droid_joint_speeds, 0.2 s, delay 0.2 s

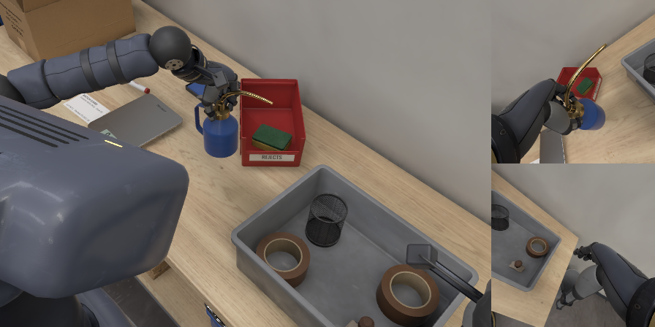R joints 106 67 -94 133 -112 79 -112, 461 -232 320, 0 0 -100, 100 0 0, 96, tips 15 -12 123, 21 106 124, 4 106 125, -13 107 122, -28 104 102. L joints 53 69 -45 109 58 -74 39, 551 369 255, 0 0 -100, -100 -8 0, 32, tips 15 -23 124, 21 -71 126, 4 -70 126, -13 -63 122, -28 -66 109. Torso joints 831. Camera 59 -197 903, 48 48 -74, 72 -69 3

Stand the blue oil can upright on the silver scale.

[0.00, 0.00, 0.00, 0.00, 0.00, 0.00, 0.00, 0.00, 0.000, 0.000, 0.000, 0.000, 0.000, 0.000, 0.000, 0.000, 0.000, 0.000, 0.000, 0.000, 0.000, 0.000, 0.000, -0.14, 0.28, 0.08, -0.41, 0.22, 0.30, -0.34, 0.82, 0.000, 0.000, 0.000, 0.000, 0.000, 0.000, 0.000, 0.000, 0.000, 0.000, 0.000, 0.000, 0.000, 0.000, 0.000, 0.000]
